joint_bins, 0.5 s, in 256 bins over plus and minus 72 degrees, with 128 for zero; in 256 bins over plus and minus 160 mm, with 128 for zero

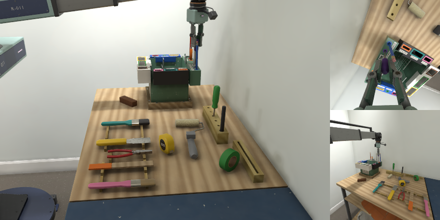R joints 0 97 197 192 0 -97 60, 894 7 273, 0 0 -100, -86 -50 0, 15. Torso joints 691. Base. Camera 644 -1293 560, 8 91 -41, 100 -9 0

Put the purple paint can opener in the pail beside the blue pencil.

128 123 126 126 128 133 128 0 128 128 128 128
